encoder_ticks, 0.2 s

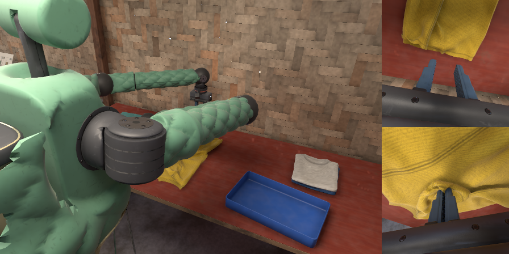R joints 80 13 -110 99 -104 99 1, 641 37 815, 0 -49 -87, 100 0 0, 2. L joints 76 17 -79 69 75 -91 50, 945 10 944, 0 0 -100, 0 100 0, 34. Torso joints 738. Base. Camera -329 -599 1644, 77 41 -49, 47 -89 0
2963,2190,792,3172,865,3177,2058,2,2912,2245,1144,2830,2899,1018,2620,34,738,0,0,2048

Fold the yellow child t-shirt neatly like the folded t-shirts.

2971,2214,806,3192,870,3164,2047,0,2912,2245,1144,2830,2899,1018,2620,34,738,0,0,2048
